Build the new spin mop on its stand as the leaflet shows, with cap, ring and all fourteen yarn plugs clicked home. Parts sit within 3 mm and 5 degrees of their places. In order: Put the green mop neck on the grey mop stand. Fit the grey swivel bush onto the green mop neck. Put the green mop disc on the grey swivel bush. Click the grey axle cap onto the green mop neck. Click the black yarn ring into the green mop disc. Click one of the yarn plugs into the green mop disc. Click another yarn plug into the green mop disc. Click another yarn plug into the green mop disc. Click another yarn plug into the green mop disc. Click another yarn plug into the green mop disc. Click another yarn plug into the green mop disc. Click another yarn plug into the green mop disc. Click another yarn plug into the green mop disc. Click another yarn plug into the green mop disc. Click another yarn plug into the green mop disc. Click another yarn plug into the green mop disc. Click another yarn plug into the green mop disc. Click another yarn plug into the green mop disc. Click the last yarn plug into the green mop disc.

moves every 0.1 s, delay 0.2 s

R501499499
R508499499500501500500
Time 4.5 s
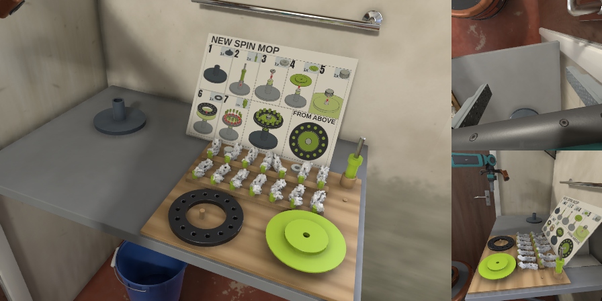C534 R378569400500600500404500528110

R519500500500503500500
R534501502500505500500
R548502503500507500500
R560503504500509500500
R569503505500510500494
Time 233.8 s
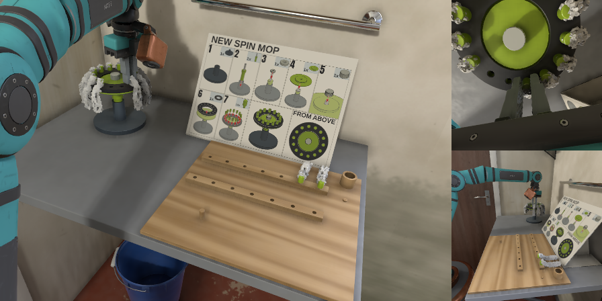C534 R439599473498600502558500582013

R502511499
R501511499
hold
hold
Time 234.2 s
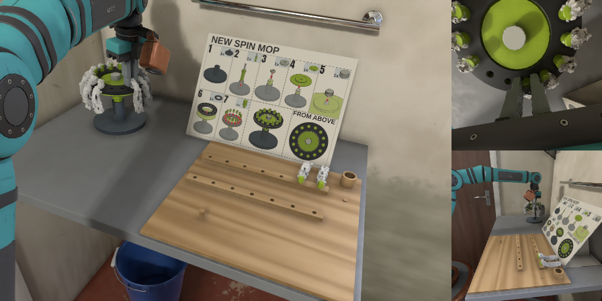C534 R439600472494600505558499582013

hold
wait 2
R500503501498500498500
R499498502497498497500
R500496505496493496500
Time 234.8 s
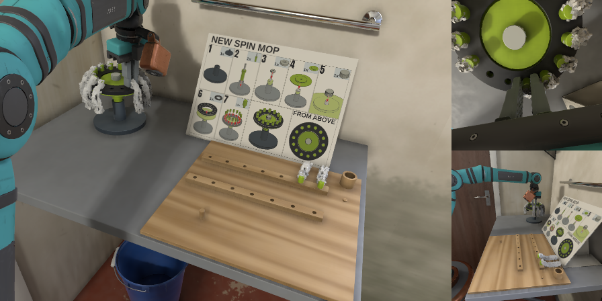C534 R439600472493600506557499582013

R501495507497487496500
R503495509498481497500
R504496510499477498500
R504497511500476499500
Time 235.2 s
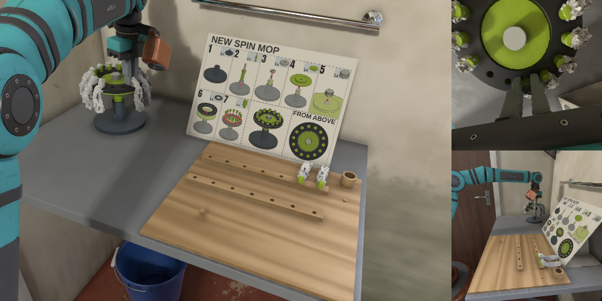C534 R440600474497600501551501586013

R504498511501476500500
R504498509501480500500
R503498507501485500500
R502498504501491500500
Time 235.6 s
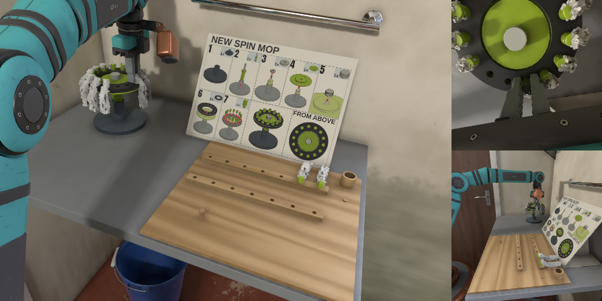C534 R441599477498600500528501596013

R501498502501495500510
R500498500500498500505
R500497499
R500490499
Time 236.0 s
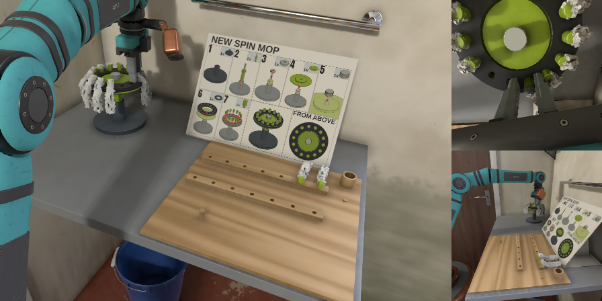C534 R441599479498600500518500598023

R503482497500499500500
R513475490500495500500
R527474481500490499500
R543480471500485499500
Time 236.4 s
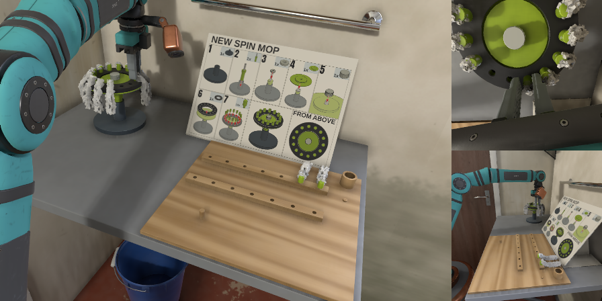C534 R441597479498600500517500598018

R555490463500481498500
R561499459500479499500
R565505457500477499500
R565509457500477499500
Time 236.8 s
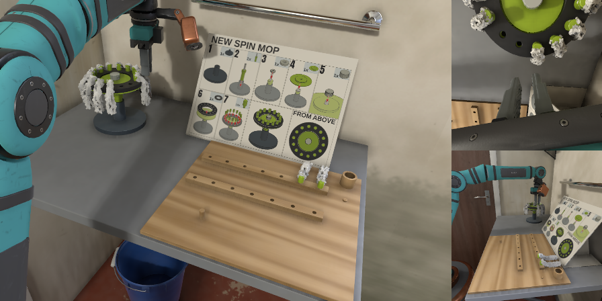C534 R453591471499600500502500600018

R565511457501477499500
R565512457501477499500
R565512458501477499500
R565512458500476499500
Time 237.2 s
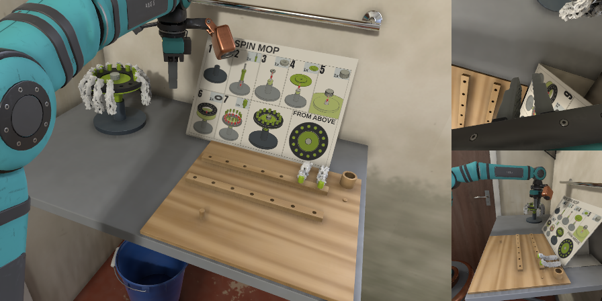C534 R473594458499600500478500598018

R565512459500476499504
R565512458500477500500
R565512458500477500500
R565512458500477500500
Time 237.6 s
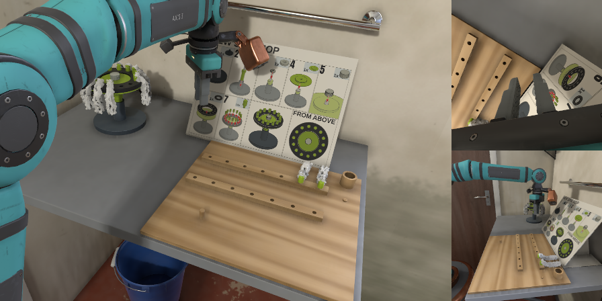C534 R492598446500600500455500589022

R565512458500477499500
R565512458500477499500
R565512458500477499504
R565511458500477499500
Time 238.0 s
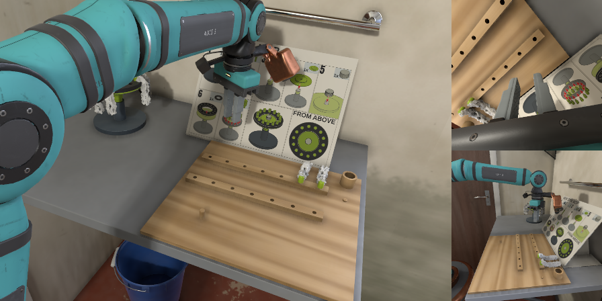C534 R512602433499600500435499576022

R565512458500477499500
R564512458500476499500
R563513459500477499505
R557520463500479499500
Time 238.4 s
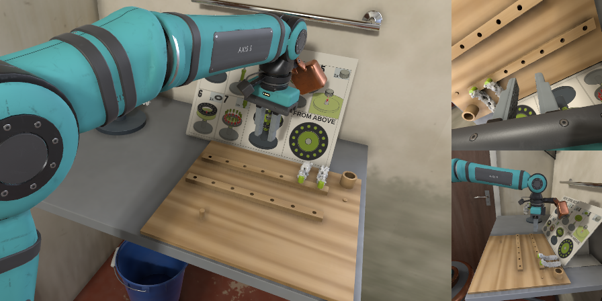C534 R531606421499600500418499558026

R548527468500482499500
R533530478
R519528487500493500500
R508519494
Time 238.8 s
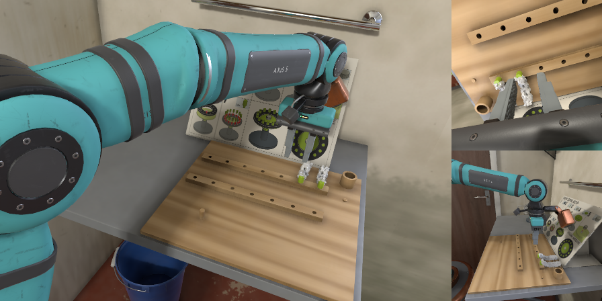C534 R548613410500600500408500538031

R502510497
hold
hold
R499499499
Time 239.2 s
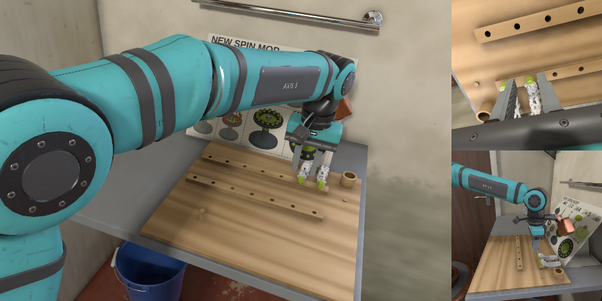C534 R552619407499600500406499535031

hold
hold
hold
R498498500
R497498500
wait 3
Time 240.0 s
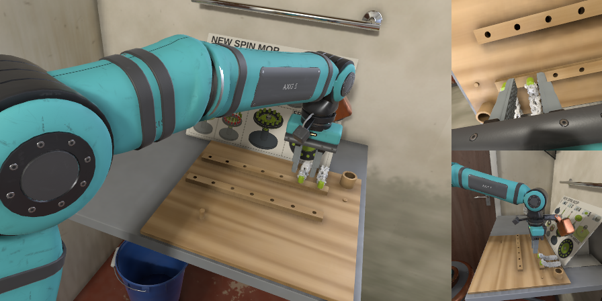C534 R552619407500600500406499535031

hold
R499505500
R499511499
R499521499
R499526500500500499494
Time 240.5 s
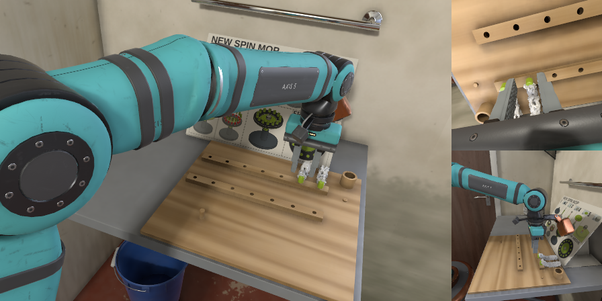C534 R551620408500600500406499535031

R501525505
R502520511500500500496
R504511515500500500500
R504505515
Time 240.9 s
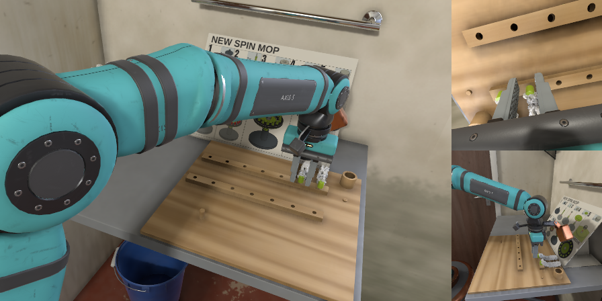C534 R552627408500600500406500535020

R503501511
hold
hold
hold
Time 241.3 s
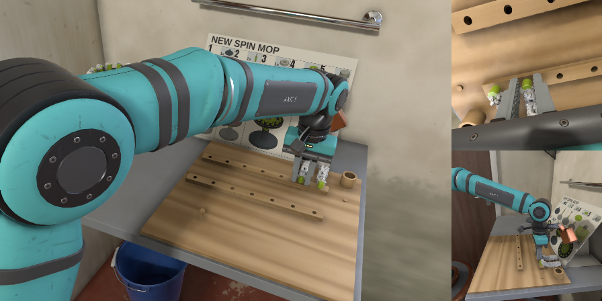C534 R553630412500600500406500535021

R499499500500500500480
hold
hold
hold
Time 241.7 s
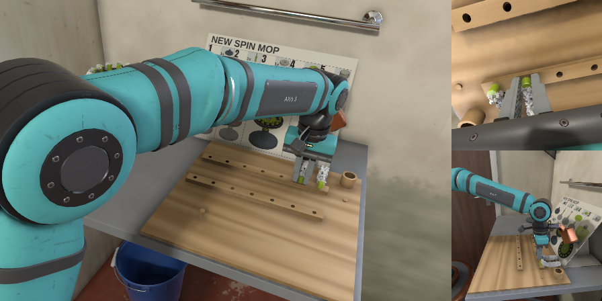C534 R553630413500600500406500535013

R499497500
R499490500
R499480499500501500500
R499465499500506500500
R499451499500512499500
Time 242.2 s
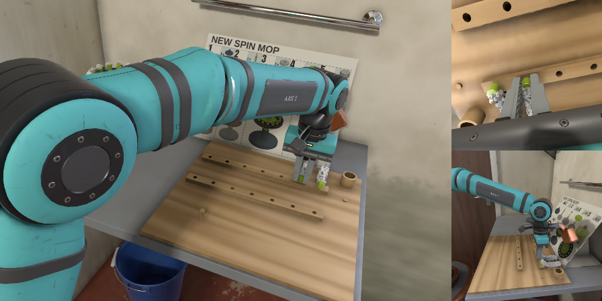C534 R553629413500600500406500535013

R498443500500518500500
R496439501500522499500
R489444504500524500500
R481452508500525500500
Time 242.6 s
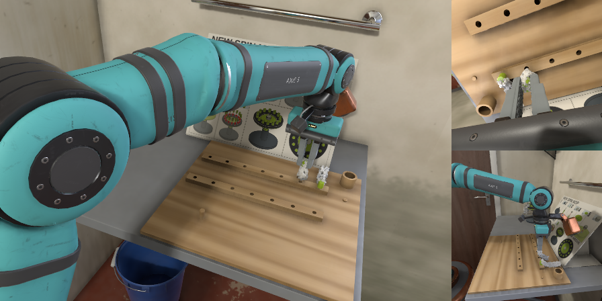C534 R553616413500600500411500546013

R471463513500526500500
R463472517500526500500
R455480520500526500500
R448486523500526500500
